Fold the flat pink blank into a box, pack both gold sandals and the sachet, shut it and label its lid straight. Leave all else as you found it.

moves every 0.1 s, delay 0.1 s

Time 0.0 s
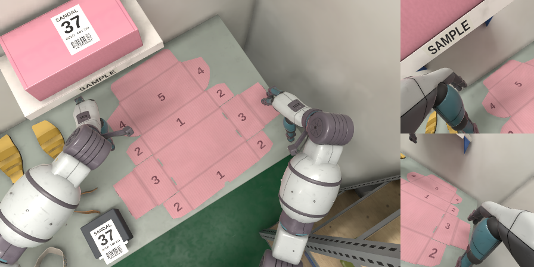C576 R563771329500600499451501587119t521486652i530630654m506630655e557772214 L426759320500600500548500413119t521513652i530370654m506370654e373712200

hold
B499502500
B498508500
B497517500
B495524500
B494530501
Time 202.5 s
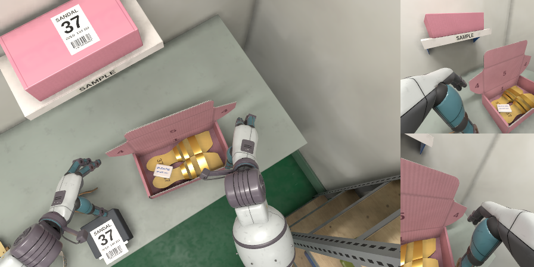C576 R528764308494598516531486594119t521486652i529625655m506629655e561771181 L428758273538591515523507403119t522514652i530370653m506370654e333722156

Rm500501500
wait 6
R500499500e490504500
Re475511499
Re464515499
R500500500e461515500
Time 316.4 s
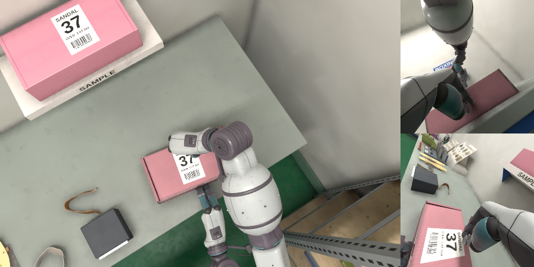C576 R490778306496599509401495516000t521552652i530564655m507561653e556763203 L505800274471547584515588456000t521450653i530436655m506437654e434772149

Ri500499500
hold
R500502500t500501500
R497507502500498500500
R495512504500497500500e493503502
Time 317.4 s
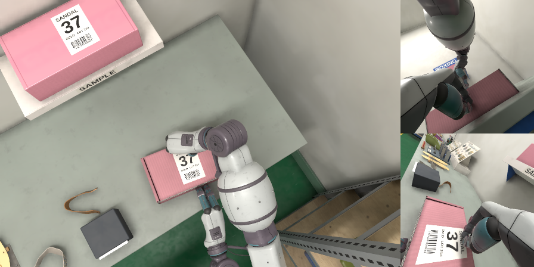C576 R487785307496599509401495512000t521550652i531564655m506563654e553764204 L505800274471547584515588456000t521450652i530435654m506437654e434772149

R500507500
Rt502515495i499490496m501496498
Rt504528488i498481491m501492495
Rt506535483i498476488m501489494
hold
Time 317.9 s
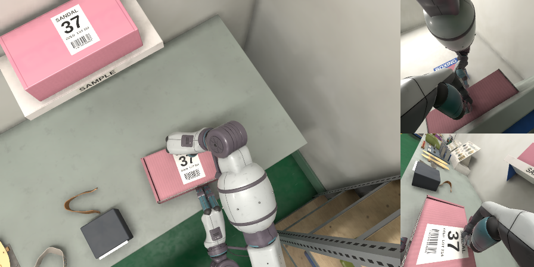C576 R487786307496599510401495512000t520553652i531563654m506561653e553764203 L505800274471547584515588456000t521450652i530435654m506437654e434772149

Rt506532484m501491495
hold
R501505501
R503505497m500491495
R505505493
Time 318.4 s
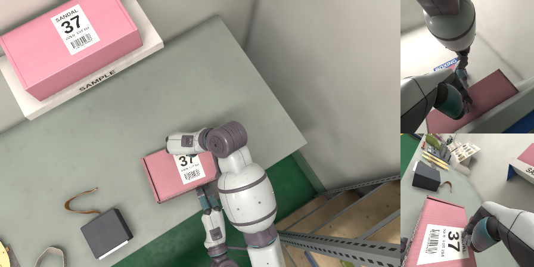C576 R487786307495599509401494512000t520554652i530563654m507561653e553764203 L505800274471547584515588456000t521450652i530435654m506437654e434772149

R506505489
R506505487t505526487i500481491m500493496
R506505486t504519491i500486494m499496498
R506505487t504512494i503490496m499498499
R506505488t503505497i505495498m499501500
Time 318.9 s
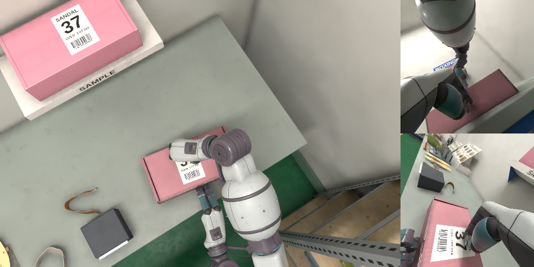C576 R490786302496599510401494513000t519553651i528564654m505561653e556765198 L505800274471547584515588456000t521450652i530435654m506437654e434773149

R505505488t501497500i501501500m500504501
R504504492t500497501i500502501m500504502
R502504496
Rt501499500m500500501
Rt502512495i500493497m501495498
R501504498t504526488i499484492m501490495
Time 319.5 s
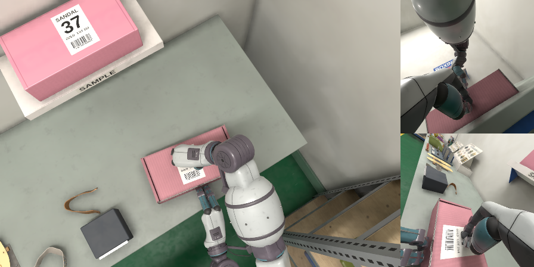C576 R492786298496599510401494512000t519549652i531564654m505565655e559766195 L505800274471547584515588456000t521450652i530435654m506437654e434772149

R503504493t505529486i499481490m501490494
R506504488t504520491i498488494m501494496e503504487
R507503485t504510495i500494497m501497498
R507504485500500500500t504503498i505497499m501498499
R507503485t501495501i500503502m500501501
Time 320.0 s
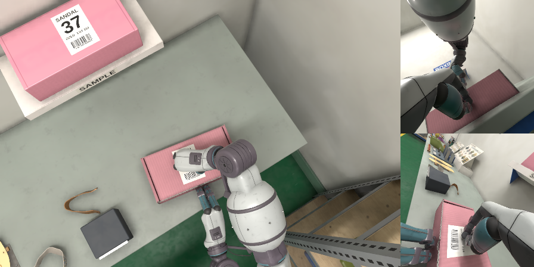C576 R493786294496599510401495512000t518556648i532561653m505563653e560767191 L505800274471547584515589456000t521450652i530435654m506437654e434772149

R507503484t501492502i500505503m500502501
R507504484i500505502
R506504485
R504505490t501505499i500498499m500498499
Rt503520494i499488495m501493497
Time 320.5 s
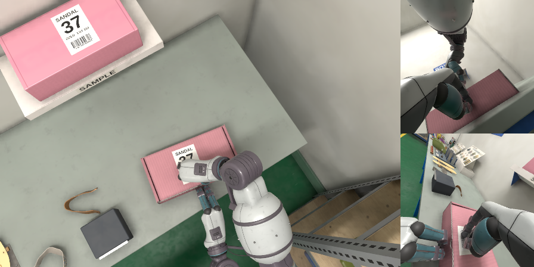C576 R497786287495599510401494512000t519548650i532565655m505565654e564768184 L505800274471547584515588456000t521450652i530435654m506437654e434772149

Rt505532486i498479489m501489494
Rt504527488i498481491
Rt505520490i500485493m501493496 L500500499t501499500i500501500
Rt506509495i506492496m501499498 L500497493t500505501i501495501m500494501
Rt504488501i504509501m500512502 L499494485500501500500t500515501i501483502m500484501
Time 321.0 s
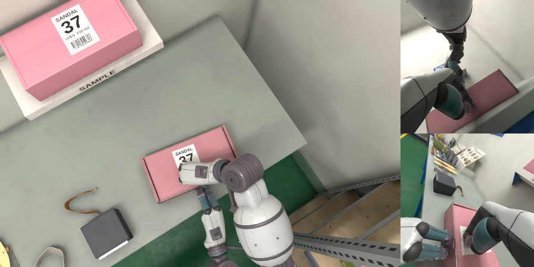C576 R497786285495599510401494512000t516555649i525564654m504562653e564768183 L505800274471547584515588456000t521450652i530435654m506437654e434772149

R500503500499500500500t500472503i500527504m500523503 L497491481499501500500t500521501i500482500m500483500
R500502500500500501500t500472504i500523504 L494488480498502499500t500517500i500482500m500484500
R499503501500500501500t500483503i501524503m501512501 L487483481497502499500t501509500i499491499m500488500e471508487
Ri500515500m501503499 L478479481496502499500m500493500e464508486
R498504501499500500500t501499501i499512500 L473475481494503499500e461507483
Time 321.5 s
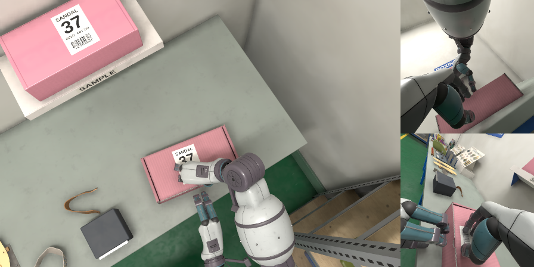C576 R497786286494599509401493512033t519530651i532581655m504585656e564768183 L502794264474549583515587453037t521471653i530413655m506415655e424776142

R499505501499500501500t501501501i498502499 L471473480493503498500e461506481
Rt502503501i499495500m501500500 L471471480493503498500e463504482
Rt502505501i499494500 L470472480494502498500e465503483
R498506503500500502500t503505501i500495500 L470472481493502498500e467501484
R497506506t503505501 L470472482493502498500e470500486
